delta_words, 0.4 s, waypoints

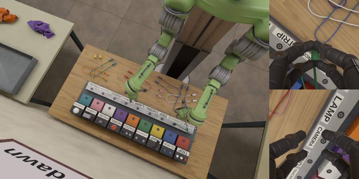R -13 1072 229, 0 100 0, 11 0 -99, 24, tips 18 -20 146, 18 20 147, -18 20 147, -18 -20 147. L 311 1068 115, -6 98 21, 96 0 27, 0, tips 18 4 146, 18 -6 147, -18 -7 147, -18 11 147. Base. Camera 1237, 0 97 25, 100 0 0

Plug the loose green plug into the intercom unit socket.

R right 0 tipaway 0 open 1i500500500m500500500r500500500 L left 73 down 2 near 17 tipnear 13 cw 11 tipright 2t500473483i500538472m500537474r500461474 B500500500
